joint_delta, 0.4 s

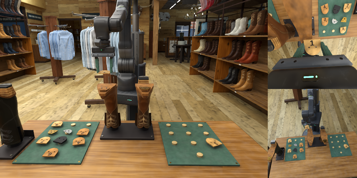R joints -12 14 97 0 68 -4, 439 15 1042, 0 0 -100, 28 -96 0, 57. Torso joints 436. Base. Camera 1266 435 1209, -92 -29 -28, -30 95 -1

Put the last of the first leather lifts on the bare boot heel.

R455508528507463547490 B500500500
